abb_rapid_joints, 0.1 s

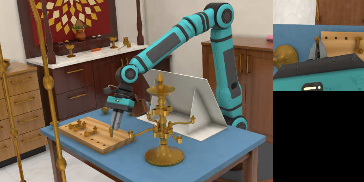R joints -13 4 111 21 38 140, 739 213 101, 40 32 -86, 63 -77 1, 8. Base. Camera 1002 1486 642, -27 -92 -29, -95 30 -7
MoveAbsJ [-13.5,4.1,111.3,20.8,37.8,140.4], vmax, fine, tool0;
g_MoveTo 8.4;
Set_base [0.0,0.0,0.0];

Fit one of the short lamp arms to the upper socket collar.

MoveAbsJ [-13.3,2.4,109.1,26.8,46.8,125.5], vmax, fine, tool0;
g_MoveTo 0.2;
Set_base [-0.1,0.0,0.0];
